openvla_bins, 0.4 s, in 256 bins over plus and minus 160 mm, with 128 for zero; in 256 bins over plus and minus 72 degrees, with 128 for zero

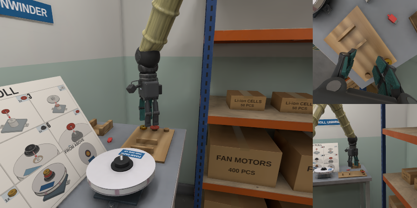R -29 56 711, 0 96 27, -36 -25 90, 56. Base. Camera 347, 0 -96 -28

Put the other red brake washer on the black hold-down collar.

140 121 180 128 153 136 128 128 128 128
